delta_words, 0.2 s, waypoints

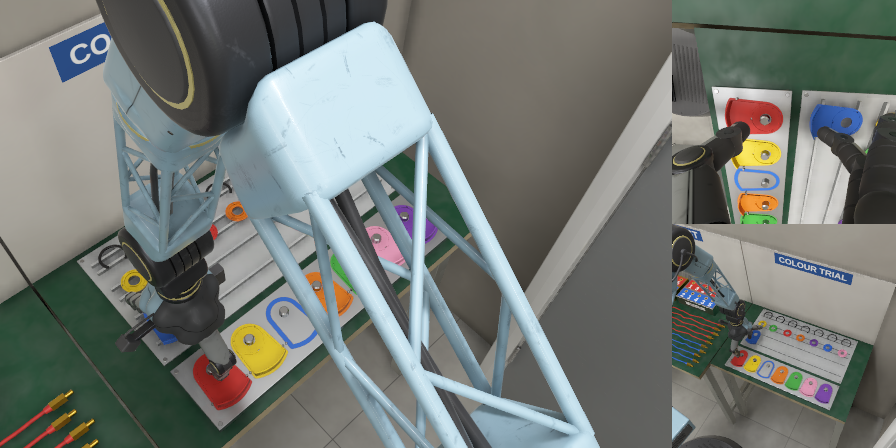R -162 898 410, 0 100 1, -69 -1 72, 91, tips 0 -58 176, 30 121 160, 0 56 178, -30 123 159. Camera 951, 5 81 58, 100 -6 0

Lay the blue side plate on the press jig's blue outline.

R left 33 down 1 away 36 cw 1 tipleft 1 open 1t500499500i500504496m500501500r500502498
